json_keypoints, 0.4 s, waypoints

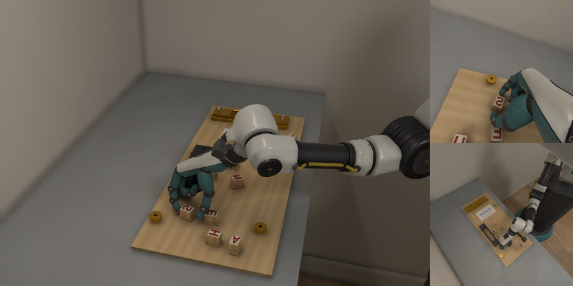R 634 -285 34, 22 22 -95, 71 -70 0, 24, tips 15 20 124, 16 74 125, 6 44 74, -10 40 66, -22 39 60. Base. Camera 785 439 654, -23 -81 -53, -96 27 1
{"arm": {"points": [607.9, -311.1, 148.1, 618.3, -269.3, 34.0, 649.8, -300.4, 34.0], "thumb": [14.8, 19.5, 124.2], "index": [15.6, 73.7, 125.3], "middle": [6.0, 43.7, 74.2], "ring": [-9.7, 40.4, 66.3], "little": [-21.7, 38.9, 59.9]}, "base": [0.0, 0.0, 0.000]}

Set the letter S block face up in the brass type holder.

{"arm": {"points": [608.0, -311.1, 148.3, 623.0, -273.8, 34.1, 645.3, -295.9, 34.1], "thumb": [14.8, 26.7, 124.3], "index": [15.4, 67.0, 125.3], "middle": [6.0, 43.7, 74.7], "ring": [-9.7, 40.6, 66.3], "little": [-21.5, 38.9, 60.0]}}
